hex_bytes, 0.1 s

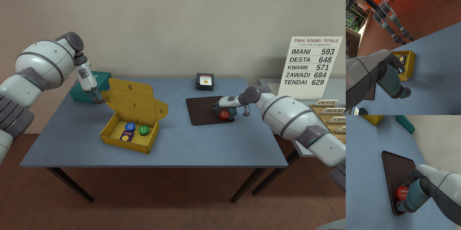R 305 722 676, 11 98 14, -82 1 58, 50, tips 21 22 153, 30 93 155, 6 92 154. L -385 554 660, 8 95 30, -47 -23 85, 64, tips 21 -16 153, 30 -101 155, 6 -100 155. Base. Head -10 47. Camera 750, 0 73 68, 100 0 0

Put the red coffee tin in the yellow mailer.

7EC7FF790800800800B3A80080080080080080080080080080080080080080080075A800800800800800800800800800800800800800800
